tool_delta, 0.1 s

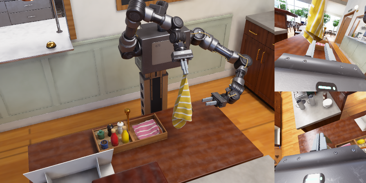R 228 810 1322, 15 65 -75, -98 0 -19, 2. L 383 1100 1429, -93 -12 -36, -36 0 93, 31. Base. Camera 1272, -3 57 82, 100 4 0

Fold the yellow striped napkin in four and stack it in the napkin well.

R500500500500500500502 B500500500
